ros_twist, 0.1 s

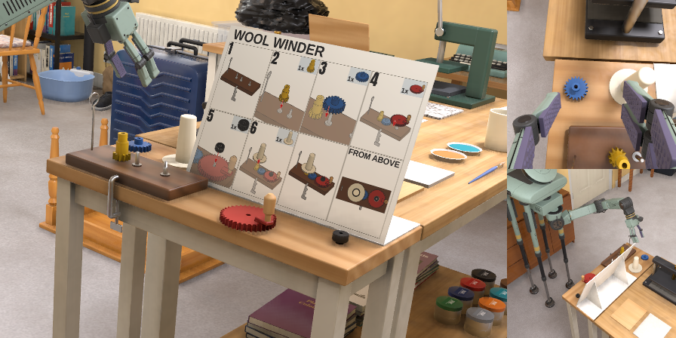R 847 170 174, 54 -8 -84, -5 -100 7, 66. Base. Camera -335 -820 467, 82 48 -29, 53 -84 10

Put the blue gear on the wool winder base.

twist: {linear: {x: 0.110, y: 0.039, z: -0.107}, angular: {x: 0.05, y: 0.43, z: 0.59}}
gripper: {position: 0.066}
cmd_vel: {linear: {x: 0.000, y: 0.000}, angular: {z: 0.00}}
